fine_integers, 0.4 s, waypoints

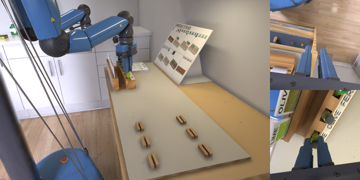R 431 -148 102, 0 0 -100, 96 26 0, 15. L 404 265 134, 0 -1 -100, 37 93 -1, 19. Base. Camera -3 -861 387, 50 75 -43, 83 -56 -3
43096,-14845,10177,19053,24936,-40,1481,40373,26479,13412,5853,30830,-208,1884,0,0,0

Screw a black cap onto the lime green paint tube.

43119,-14942,9846,28486,13272,33,0,40442,26463,13389,5855,30840,-220,1884,-11,-5,-1
